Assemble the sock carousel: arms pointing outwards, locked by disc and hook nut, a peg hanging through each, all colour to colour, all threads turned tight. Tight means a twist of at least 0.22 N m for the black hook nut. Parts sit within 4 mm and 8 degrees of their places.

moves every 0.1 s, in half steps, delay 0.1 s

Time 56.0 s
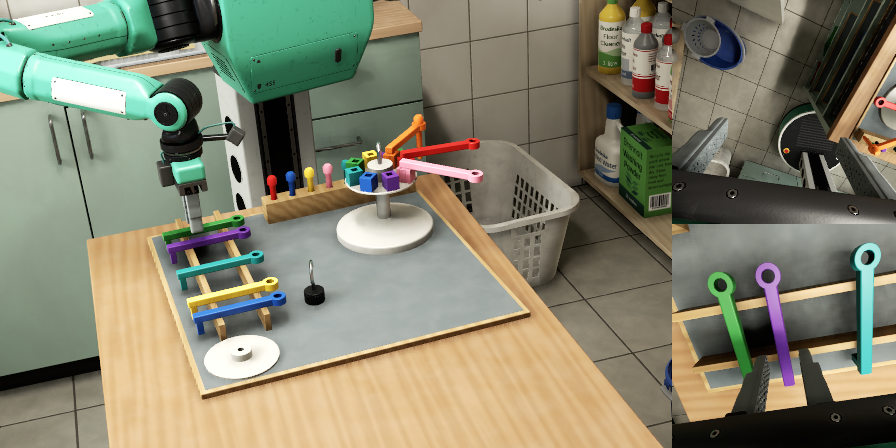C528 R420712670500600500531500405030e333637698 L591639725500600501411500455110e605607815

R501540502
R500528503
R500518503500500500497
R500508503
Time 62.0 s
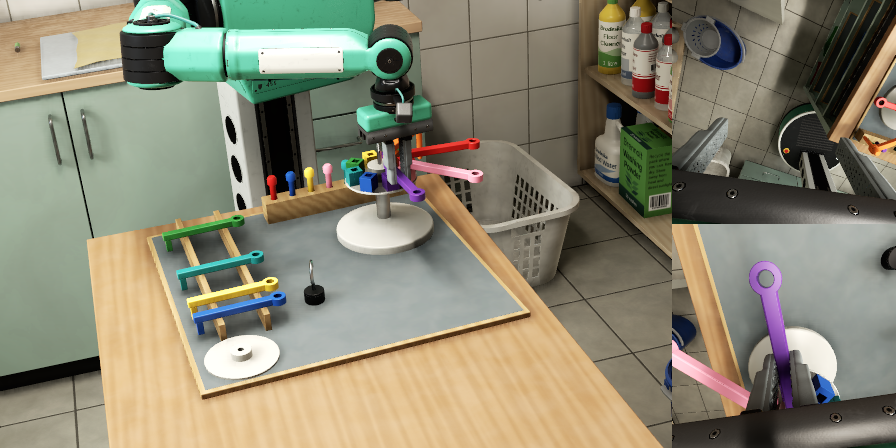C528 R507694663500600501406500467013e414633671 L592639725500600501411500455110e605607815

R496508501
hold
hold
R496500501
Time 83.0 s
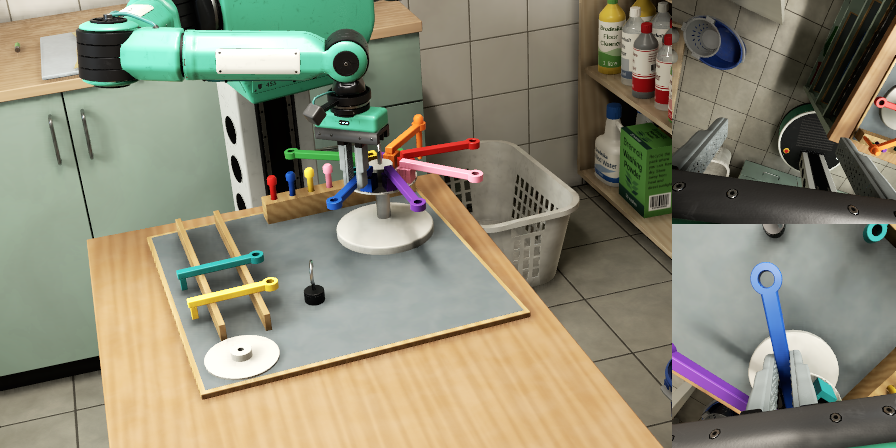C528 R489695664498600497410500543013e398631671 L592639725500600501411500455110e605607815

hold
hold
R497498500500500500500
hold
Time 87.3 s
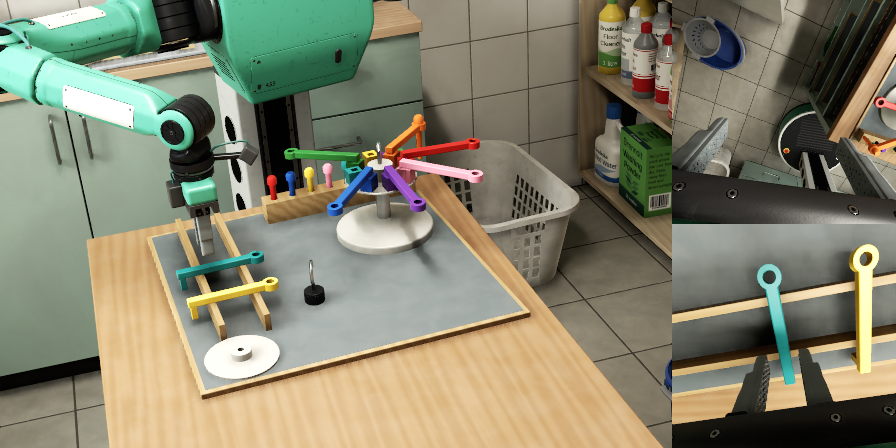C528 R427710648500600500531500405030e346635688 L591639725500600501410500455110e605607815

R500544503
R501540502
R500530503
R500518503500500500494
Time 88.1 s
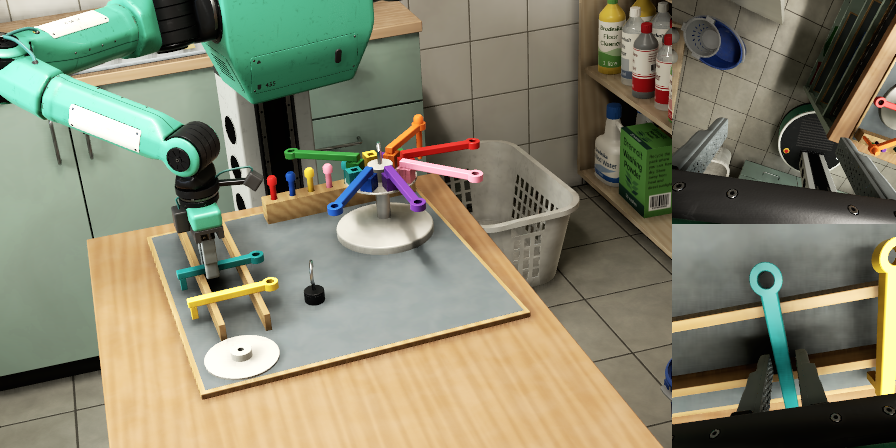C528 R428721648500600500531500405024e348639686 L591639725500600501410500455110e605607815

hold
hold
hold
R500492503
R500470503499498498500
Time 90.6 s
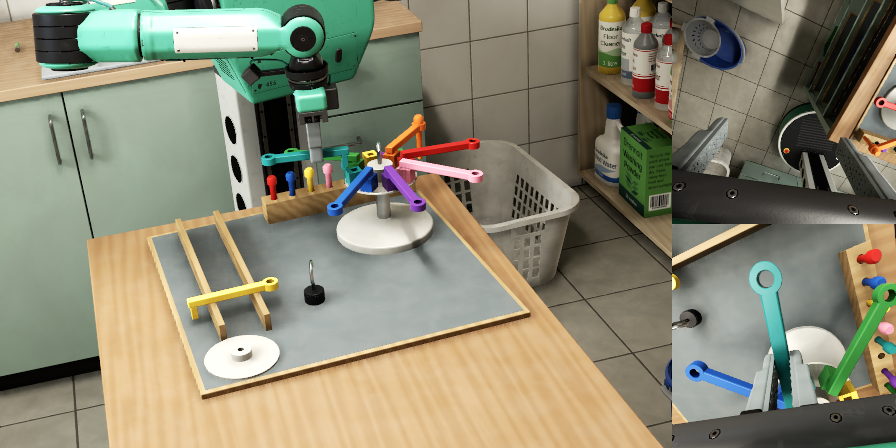C528 R474686675500600500483500599013e382624675 L592639725500600501410500455110e605607815

R508518507500482500500
R501516504
hold
hold
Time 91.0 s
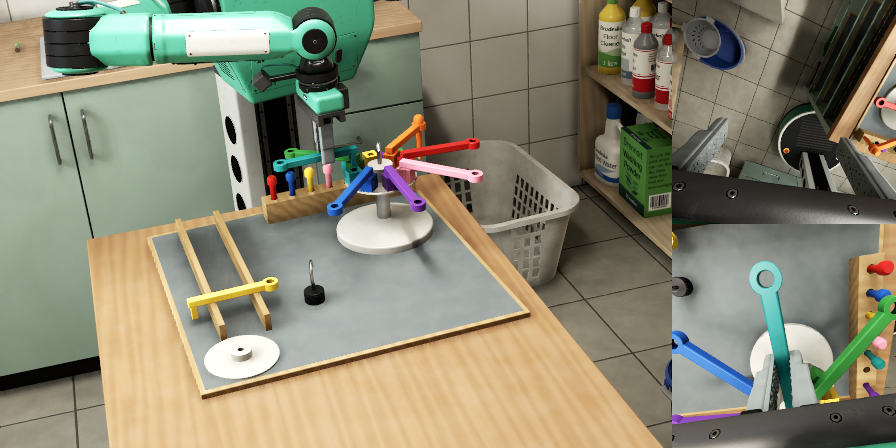C528 R477689677500600500466500594013e385626674 L592639725500600501410500455110e605607815

hold
R498500501
R498504501500502497500
R498508501
R498510501
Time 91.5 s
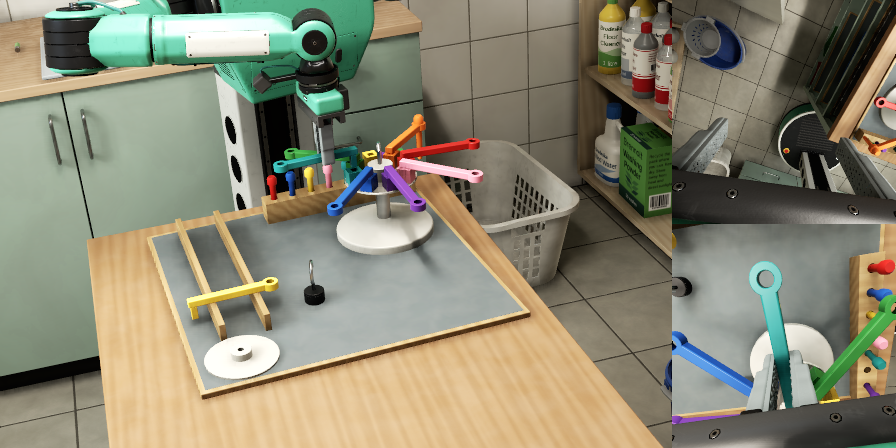C528 R477689677500600500466500594013e385626673 L592639725500600501411500455110e605607815

R498512501
R498510501
R498510501
R498510501
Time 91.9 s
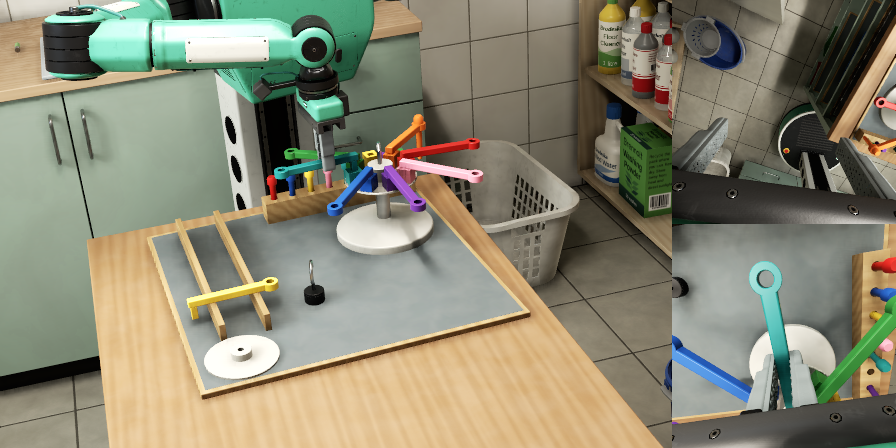C528 R477692677501600500467500594013e385628673 L592639725500600501411500455110e605607815

R498510501
R498510501
R497510503
R497510503
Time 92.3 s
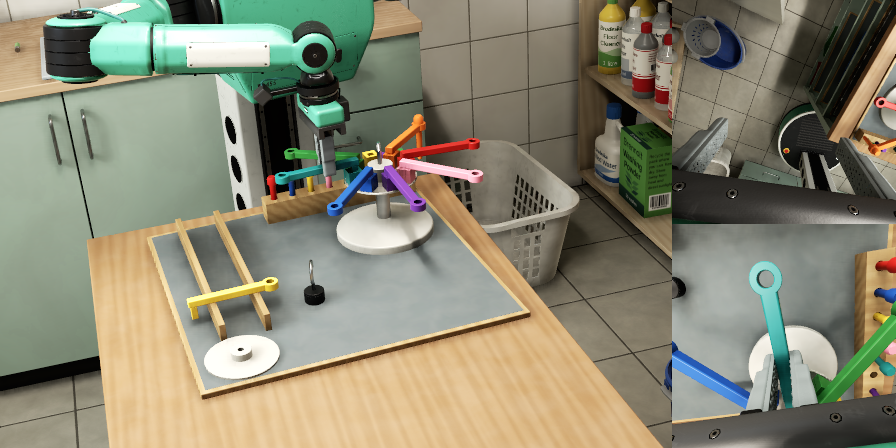C528 R477694677501600500467500594013e385629673 L592639725500600501410500455110e605607815

R498508501
hold
hold
R498500501500500500514
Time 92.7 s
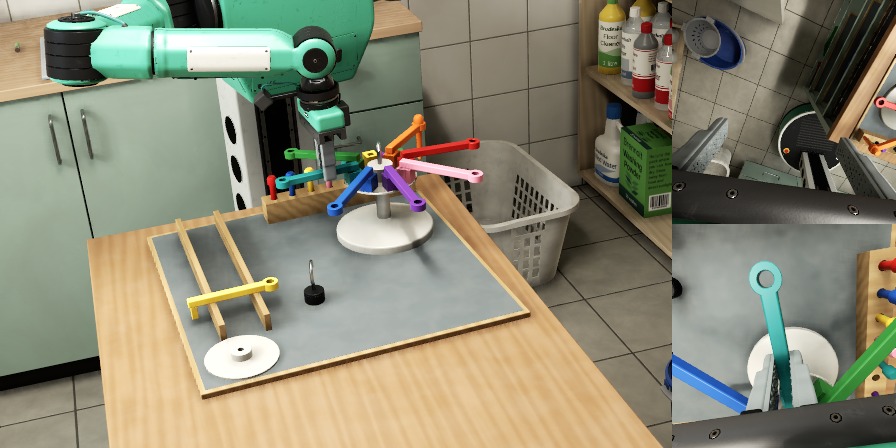C528 R477696677501600501467500594013e385630673 L592639725500600501410500455110e605607815

hold
hold
hold
R497492503
R498472507
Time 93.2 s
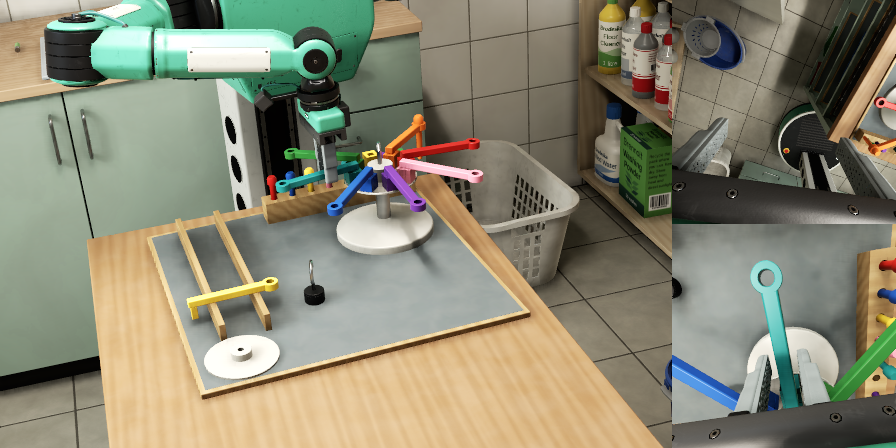C528 R477696677501600501467500594027e385630673 L592639725500600501411500455110e605607815

R500450513e504474505
R504450537e509468505
R509466565500502500503
R514482597
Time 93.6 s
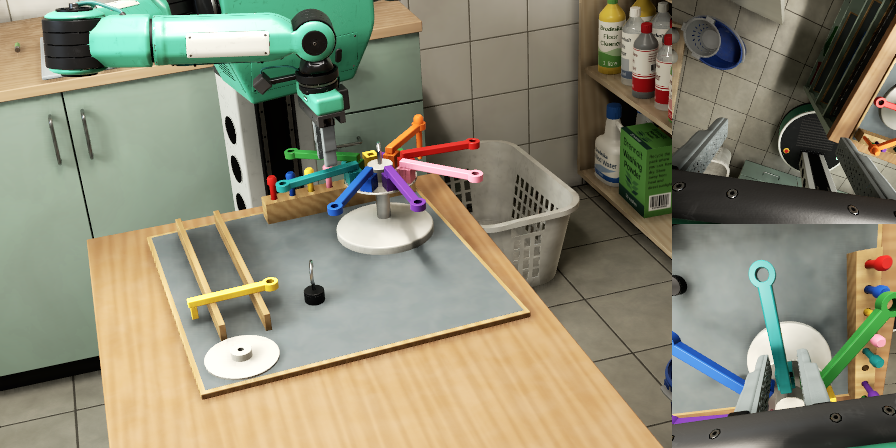C528 R478689680501600500467500594027e385625674 L591639725500600501410500455110e605607815

R517496617498502501500
R516514616
R515534601500502500500e557498495
R510558579e553514493
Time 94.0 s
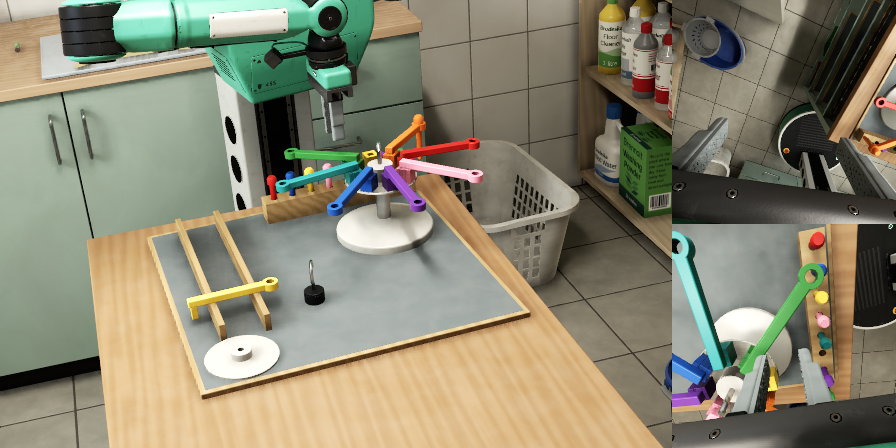C528 R481688702500600499468501595030e394622673 L592639726500600501410500455110e605607815

R507572556e547530491
R504564533e532534492
R500544516
R497520505
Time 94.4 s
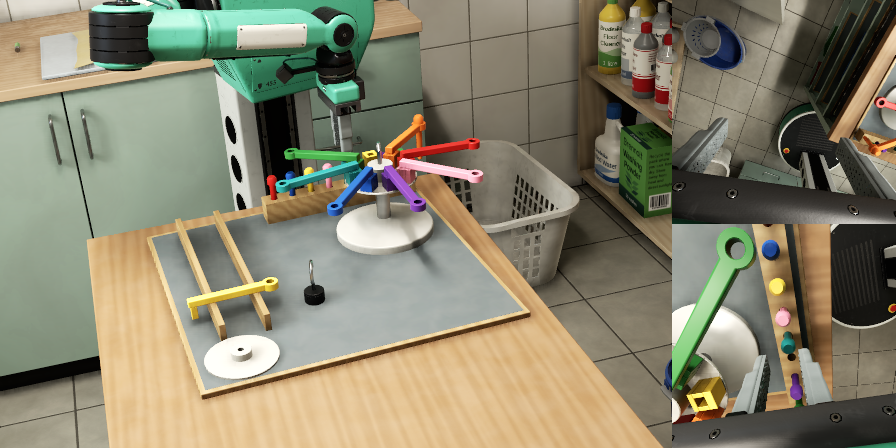C528 R483701715500600499469501595030e404626672 L592639725500600501411500455110e605607815

R497506503
hold
hold
R498512501
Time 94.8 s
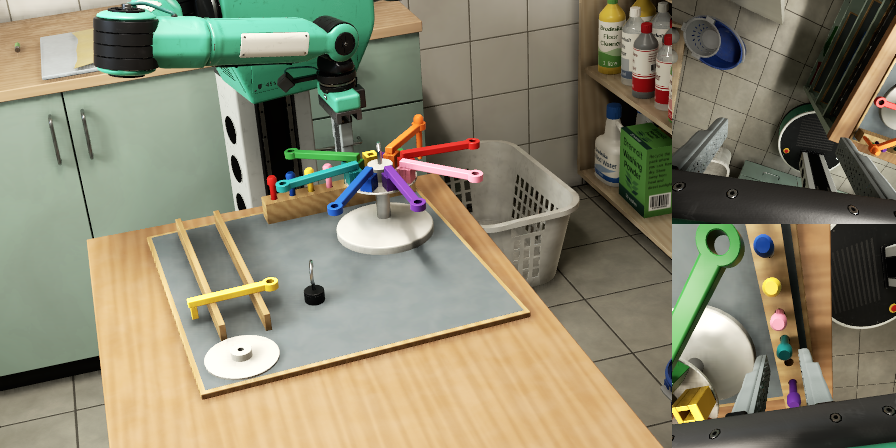C528 R483704716500600500469500595030e405628672 L592639725500600501410500455110e605607815

R498526501
R497528503501500502500
R497520503501502502496
R498510501
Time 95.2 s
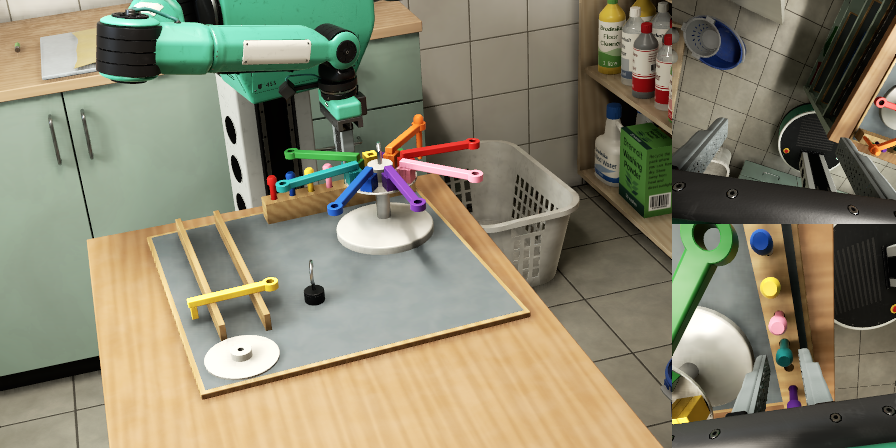C528 R483708716500600500469500595030e406630671 L592639725500600501411500455110e605607815

R498502501499500498474
hold
hold
hold
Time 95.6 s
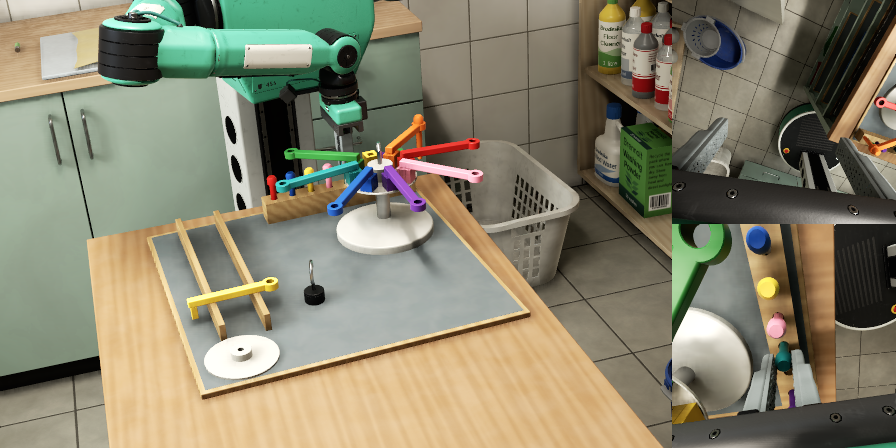C528 R483710716500600500469500595016e406631671 L592639725500600501410500455110e605607815

R498494501
R498470501
R498438501
R496404501e480446511
R493384498e476438514
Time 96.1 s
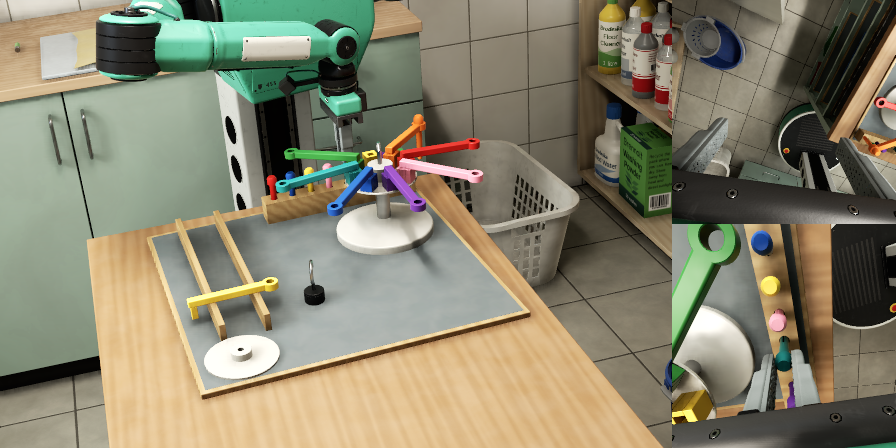C528 R484703716500600500469500595016e405628672 L592639725500600501411500455110e605607815

R487384487502500499500e461446516
R476398470e447462514
R460410447502500499500e426478513
R445422426500500497500e410494513
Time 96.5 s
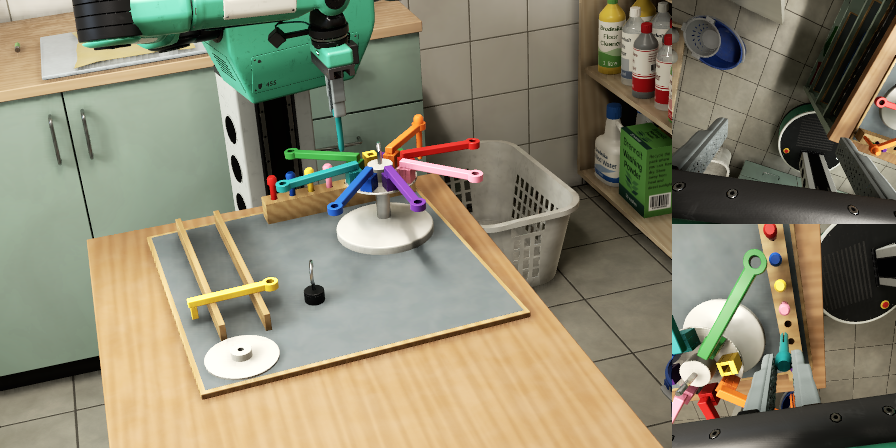C528 R481680713501600500469500595016e397616675 L592639726500600501411500455110e605607815

R434446409502500496500e400512513
R429472403502500496500e402524515
R427490400500500497500e409530517
R431498401500500497500
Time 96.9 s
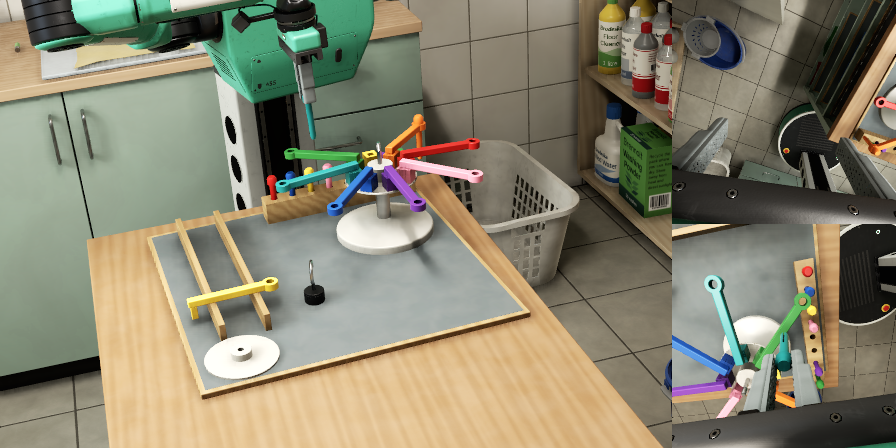C528 R469669695504600502469499595016e376618678 L591639725500600501410500455110e605607815

R441506417500500497500
R455514438
R474522464499500498500
R489526486
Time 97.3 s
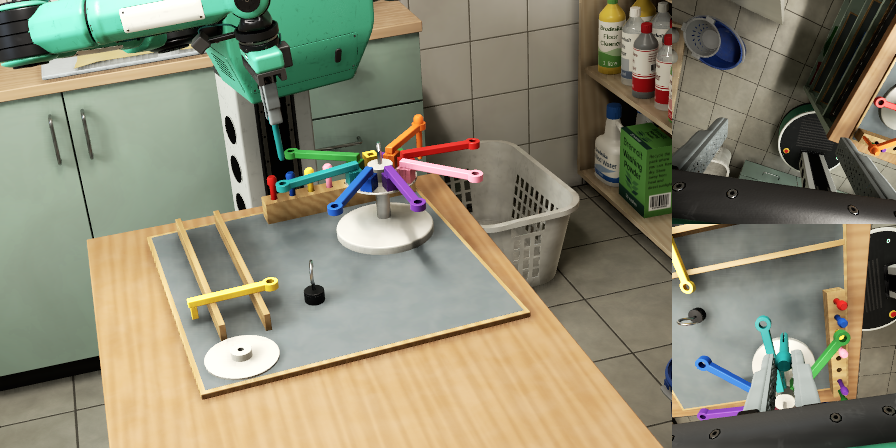C528 R457670677506600503469499595016e362624681 L591639725500600501411500455110e605607815

R496518498
hold
hold
hold
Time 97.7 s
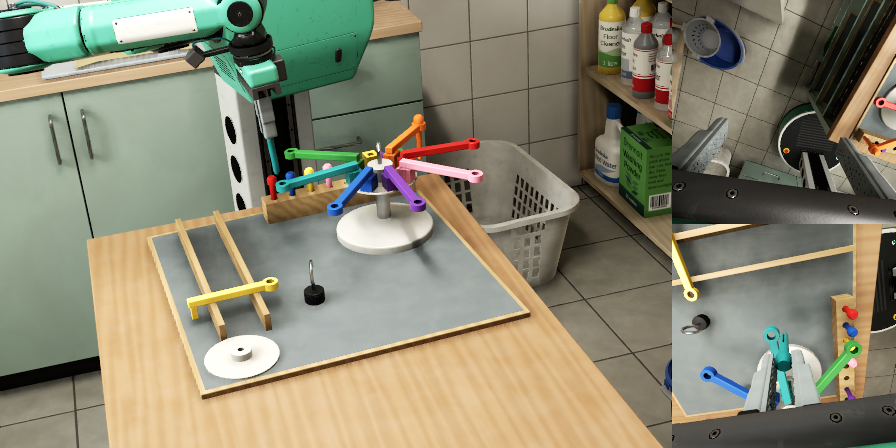C528 R455674675506600502469500595016e360627682 L591639725500600501411500455110e605607815

hold
hold
R501498502
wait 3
R498500501
R500502497
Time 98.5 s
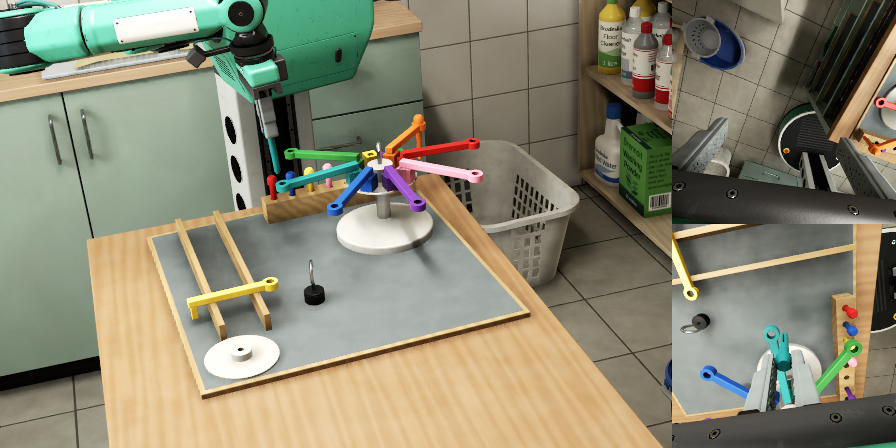C528 R456674675506600502469500595016e360627681 L591639725500600501410500455110e605607815

R502502493
R502502490499500498500
R502504490
R502504490
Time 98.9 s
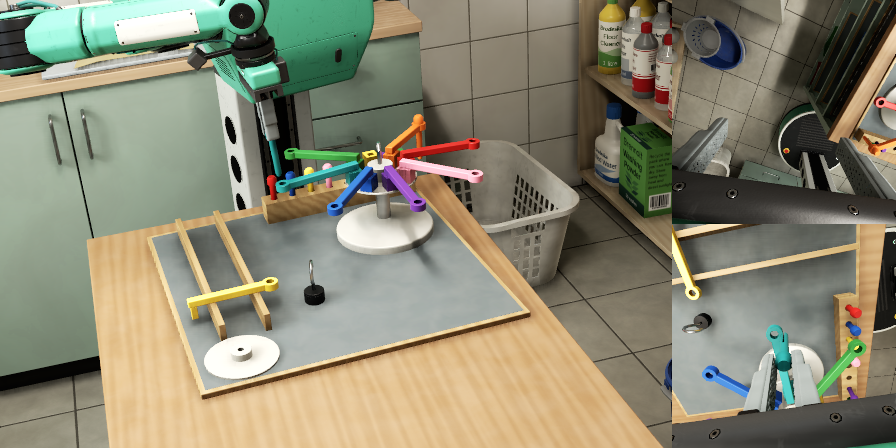C528 R456674673507600502469500595016e361627681 L591639725500600501410500455110e605607815

R502502490
R501502492497500500500
R502502493
R500504497
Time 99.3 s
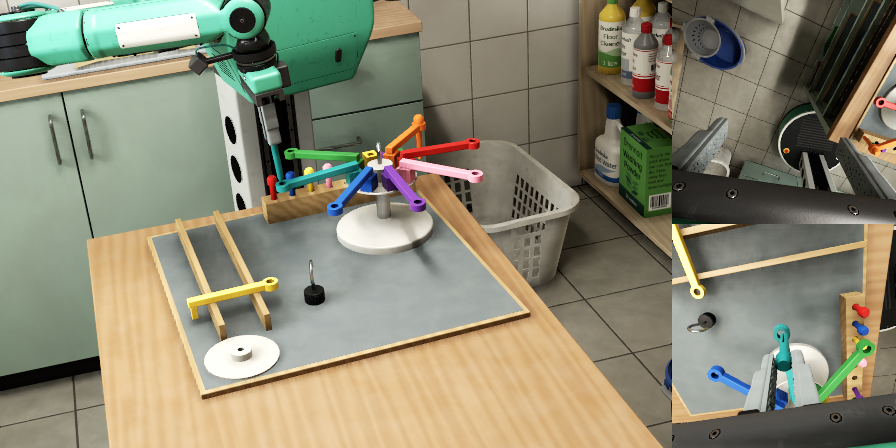C528 R457675671507600502469501595016e361628681 L591639725500600501410500455110e605607815

R500506500
R500508503
R500508503
R500508503
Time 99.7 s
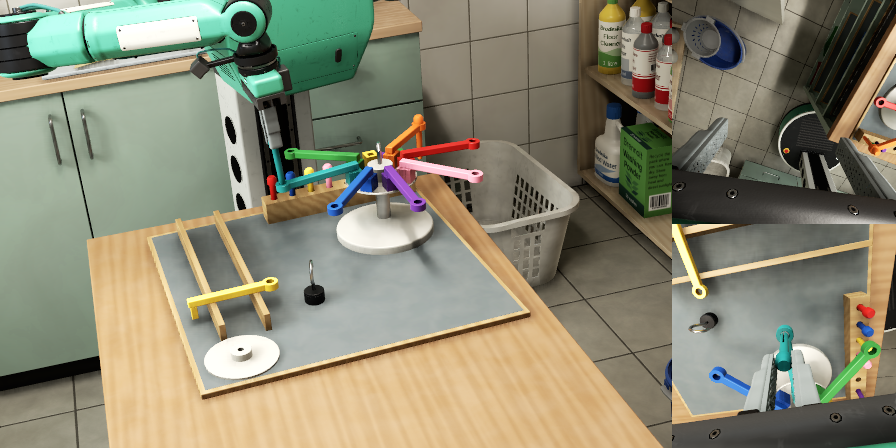C528 R458677670507600501469501595016e362628680 L591639725500600501410500455110e605607815

R498510501
R498512501
R498514501e502500499
R498516501
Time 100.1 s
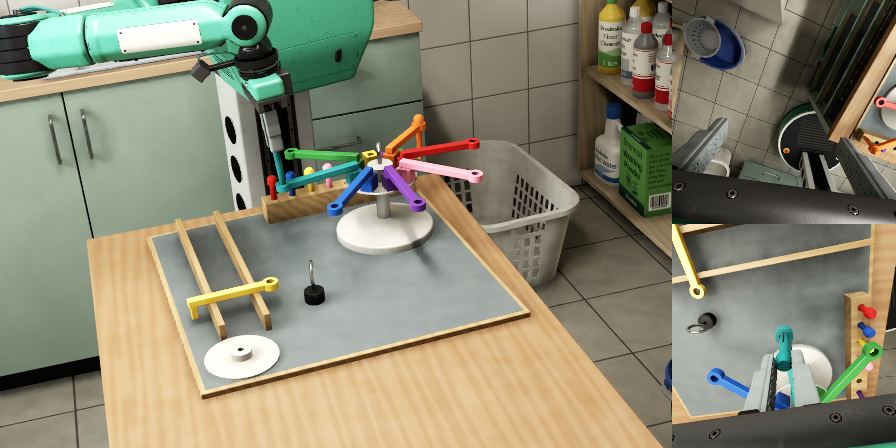C528 R458678671507600501469501595016e362629680 L591639726500600501411500455110e605607815

R498516501
R498516501
R498514501
hold
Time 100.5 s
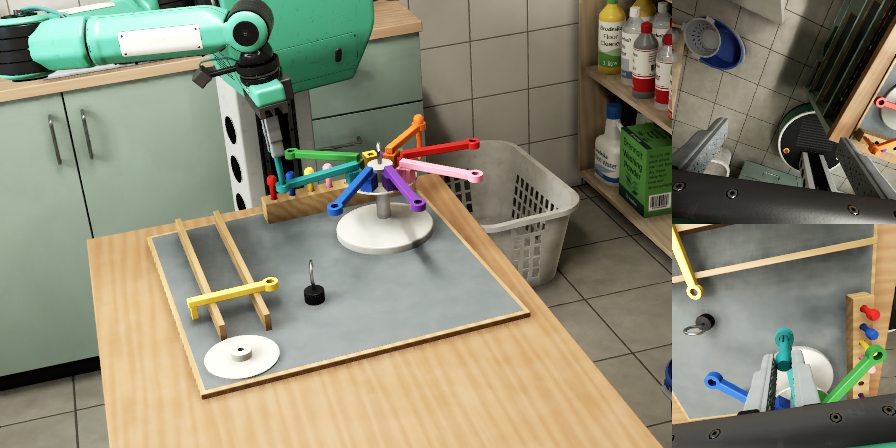C528 R458681671507600501469501595016e362629680 L592639725500600501411500455110e605607815

hold
hold
R498518501
R500534503
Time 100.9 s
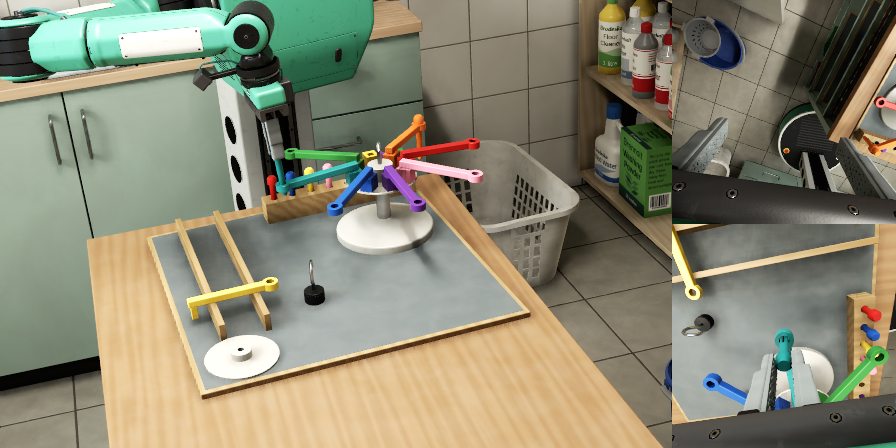C528 R458682671507600501469501595016e362629680 L592639725500600501411500455110e605607815

R500544503
R500546503
R500544503
R500542503
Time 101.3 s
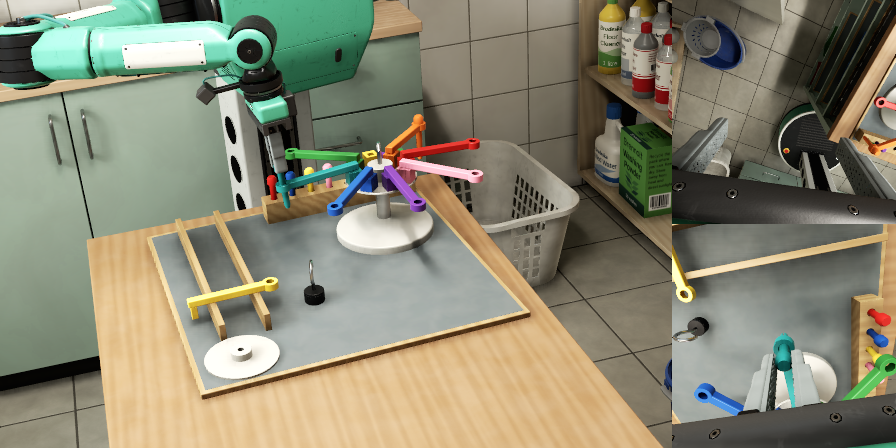C528 R458689671507600501469501595016e362632679 L592639725500600501411500455110e605607815

R500534503
R498526501
R498514501
hold
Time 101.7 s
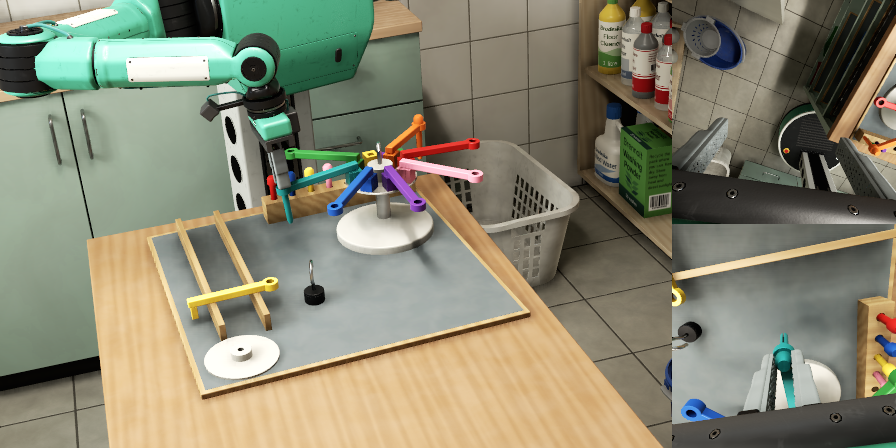C528 R459695671507600501469501595016e362635679 L591639725500600501410500455110e605607815

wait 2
R498506501
R500508503
R500510503
R498498501
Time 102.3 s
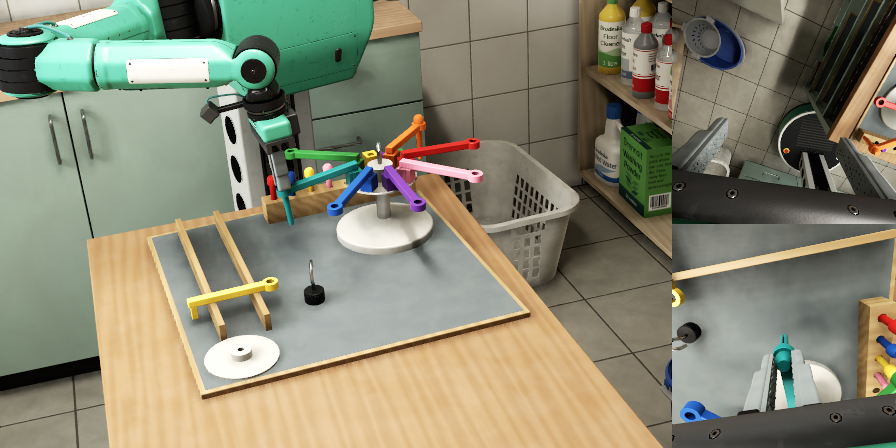C528 R459696671507600501469501595016e362635679 L591639725500600501411500455110e605607815

hold
hold
hold
hold
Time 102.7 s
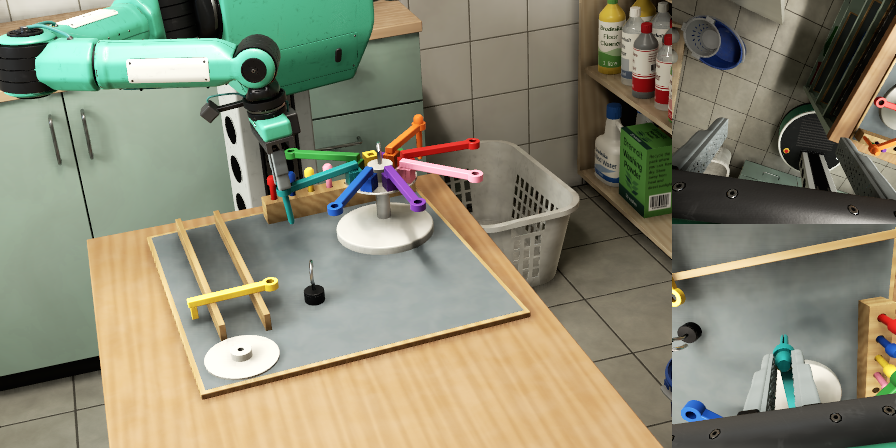C528 R459695671507600501469501595016e362635679 L591639725500600501411500455110e605607815

hold
R498498504
R497496503500500500514
hold
R498498501
hold
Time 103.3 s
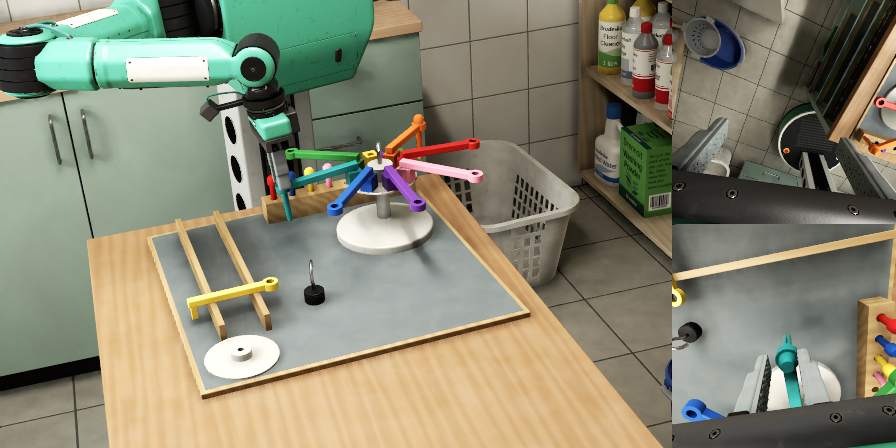C528 R459695671507600501469501595030e362635679 L592639725500600501411500455110e605607815

R498494504
R497470503500502500500
R496446498500508500500
R493444488500528500500
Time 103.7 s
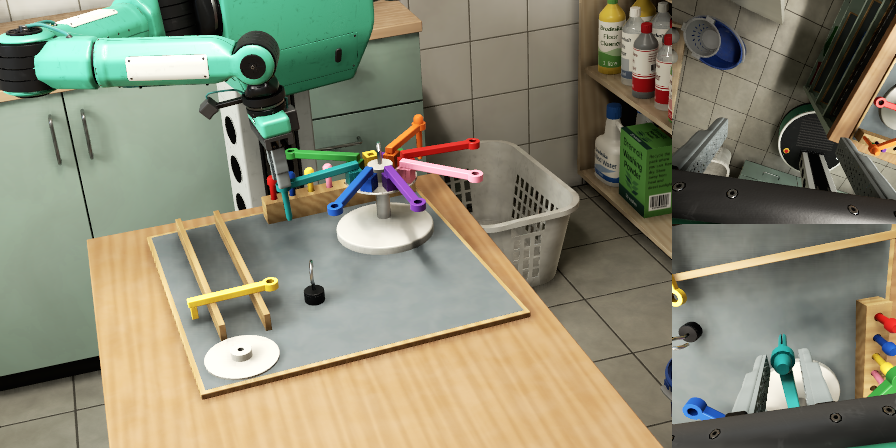C528 R458693671507600501470501595030e362634679 L591639725500600501411500455110e605607815

R486456476500552500500
R477478459501580502500e492486506
R471496449501600502500e494490505
R468510444501610502500e493498503
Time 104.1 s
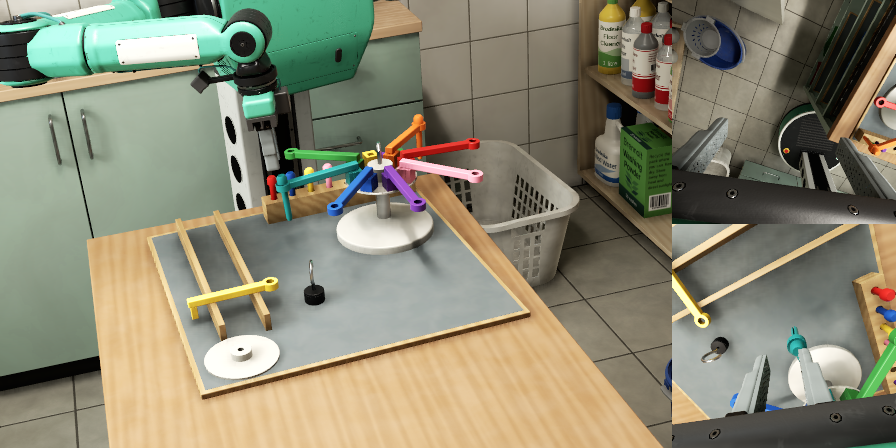C528 R456684666507600499505501600030e361631680 L592639725500600501411500455110e605607815

R468520444501612502500e494502502
R468530444501614502500e497508500
R468538444501614502500e500514497
R468542444503614500500e506512495
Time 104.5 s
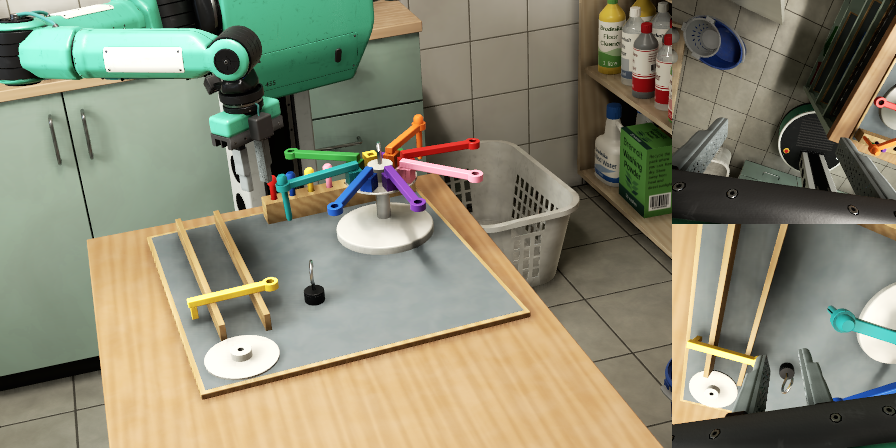C528 R449688653503600496576500565030e359631681 L591639725500600501411500455110e605607815

R469544445503614500500e506512495
R469542445502614499500e506512495
R469542445502614499500
R469542445502614499500
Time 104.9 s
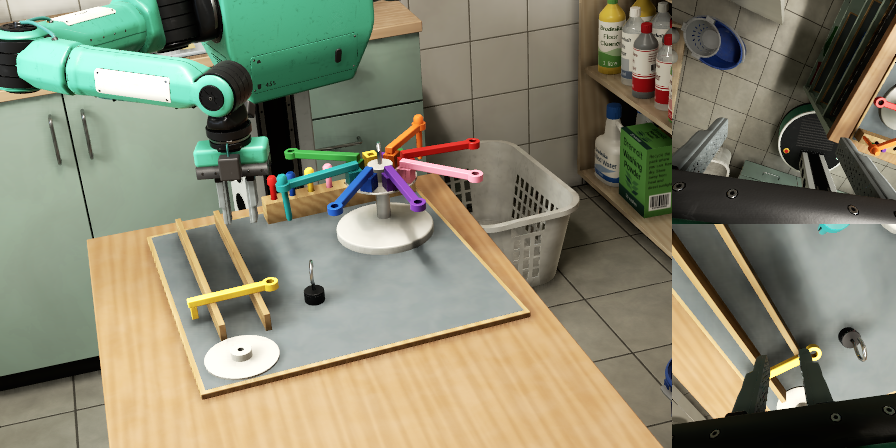C528 R443698641499600498599500487030e359634681 L591639725500600501411500455110e605607815

R470544447502612499503
R474538452500600497500
R479532461500584497500e511510494
R485522471500562497500
